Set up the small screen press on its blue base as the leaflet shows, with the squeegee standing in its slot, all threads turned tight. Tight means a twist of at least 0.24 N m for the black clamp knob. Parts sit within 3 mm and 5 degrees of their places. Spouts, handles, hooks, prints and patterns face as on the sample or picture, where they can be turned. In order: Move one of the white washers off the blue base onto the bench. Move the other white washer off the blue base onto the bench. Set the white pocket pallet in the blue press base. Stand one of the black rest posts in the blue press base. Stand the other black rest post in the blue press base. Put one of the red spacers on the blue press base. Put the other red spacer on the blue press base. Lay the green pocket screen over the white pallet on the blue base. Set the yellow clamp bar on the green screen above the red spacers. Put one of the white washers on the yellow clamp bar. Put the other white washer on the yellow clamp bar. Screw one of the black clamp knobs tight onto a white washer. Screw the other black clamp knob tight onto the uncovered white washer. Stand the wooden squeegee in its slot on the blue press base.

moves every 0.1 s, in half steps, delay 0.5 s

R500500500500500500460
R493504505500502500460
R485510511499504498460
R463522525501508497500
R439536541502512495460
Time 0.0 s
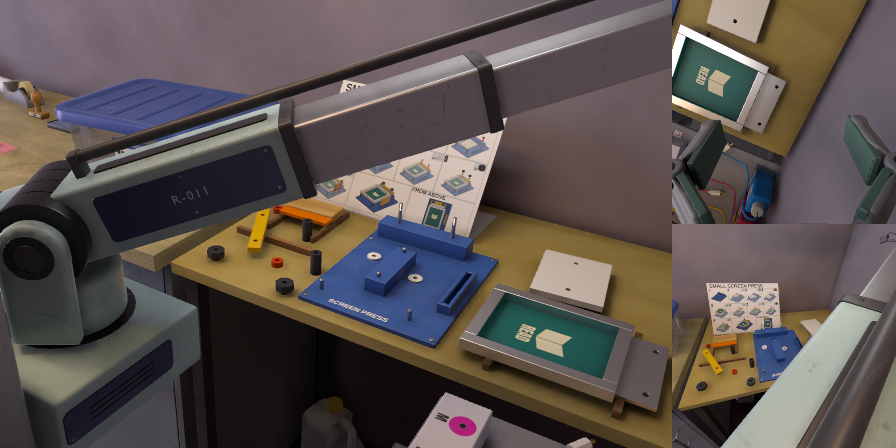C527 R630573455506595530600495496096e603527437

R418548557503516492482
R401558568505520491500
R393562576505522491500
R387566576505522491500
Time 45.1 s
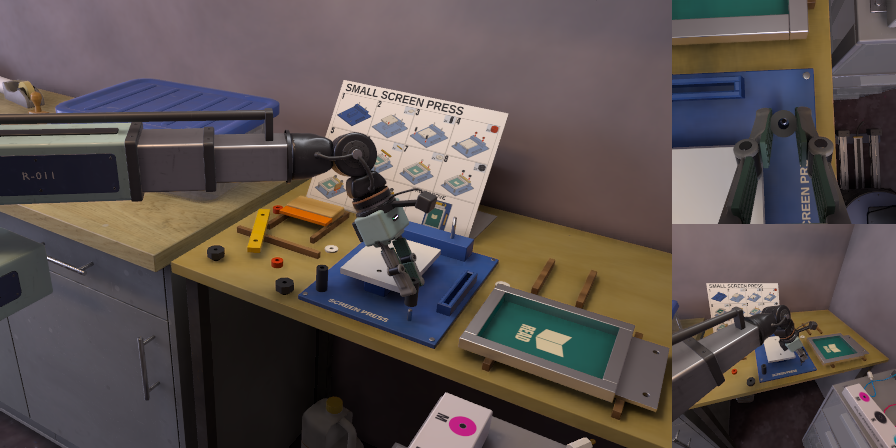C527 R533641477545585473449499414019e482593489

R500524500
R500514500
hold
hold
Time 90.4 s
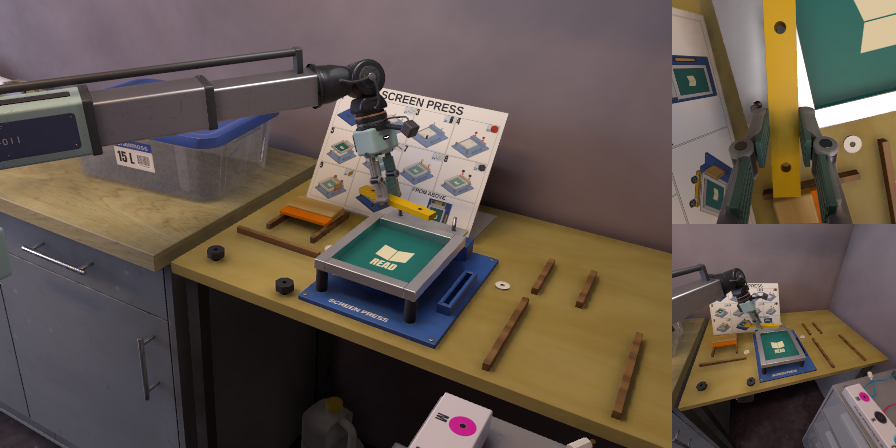C527 R533632547529593477438499421024e494581551

hold
hold
R498504501
R498512501
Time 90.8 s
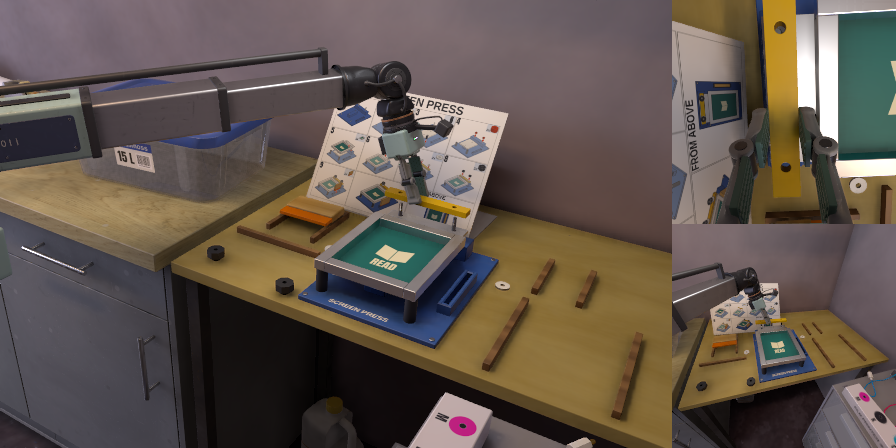C527 R543632546532593481449500414024e502580548

R498520501
R498528501
R500532500
R500532500502500499500
R500526500
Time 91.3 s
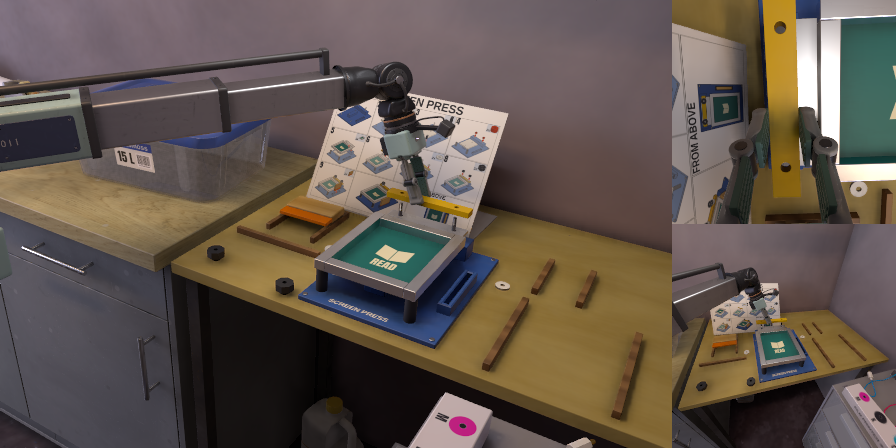C527 R543632546532593481449500414024e502581548

R500520500
hold
R500508500
hold
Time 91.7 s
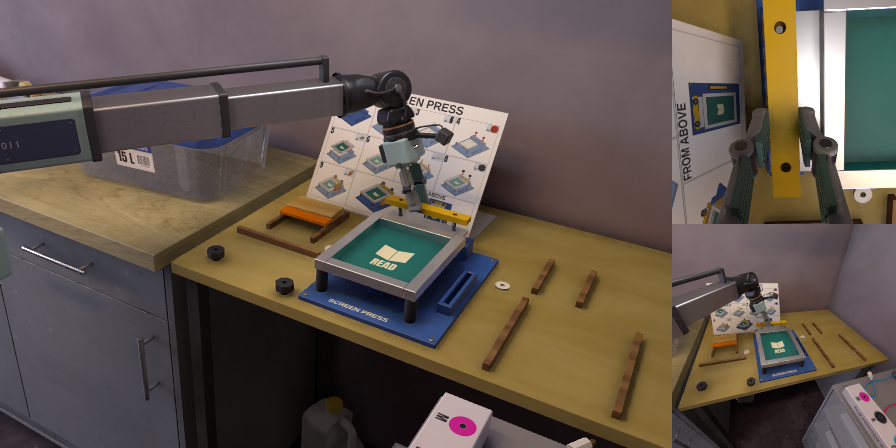C527 R543636546532593481449499414024e502584548

hold
hold
hold
R500506500
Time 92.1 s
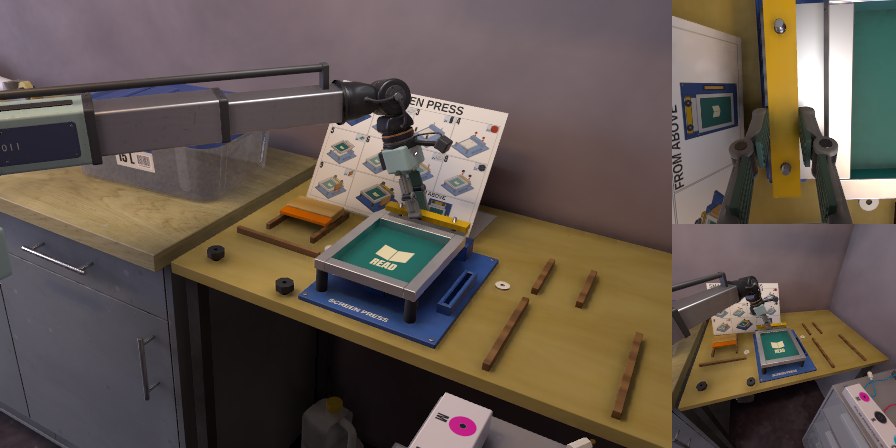C527 R543640547532593481449500414024e502588548

R500512500
hold
hold
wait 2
R500502500500500500510
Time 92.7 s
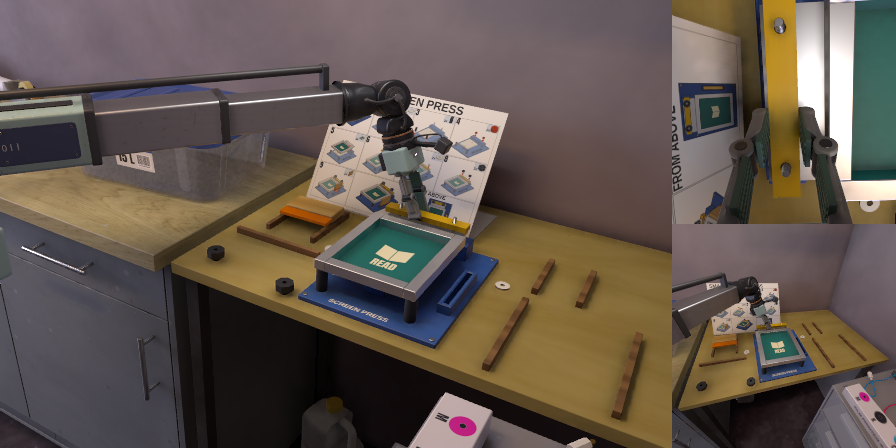C527 R543640547532593481449500414024e502589548

hold
hold
hold
hold
hold
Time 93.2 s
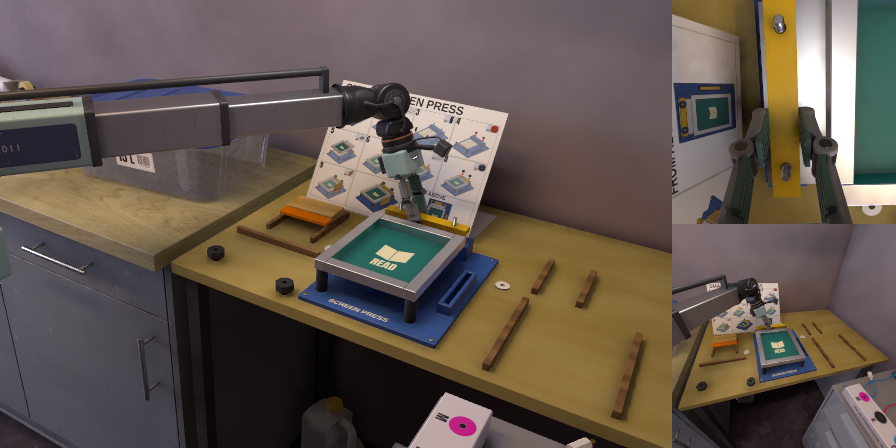C527 R543641546532593481449500414024e502589548

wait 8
R500486500
R497470499500498500505
R483442496502490495500
R462424492503480488500
R425426486503462477500
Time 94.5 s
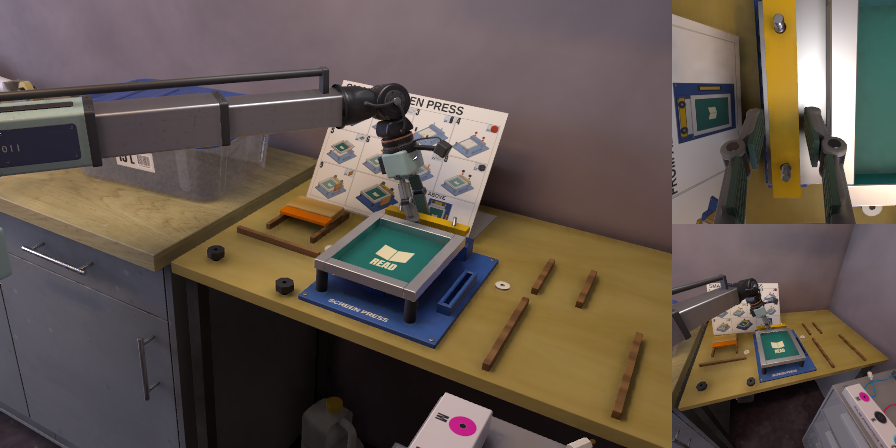C527 R543642546532593481449500414035e502589548

R392442481502448469500
R366468476499436466500
R356488474495432463500
R356510474491434465500
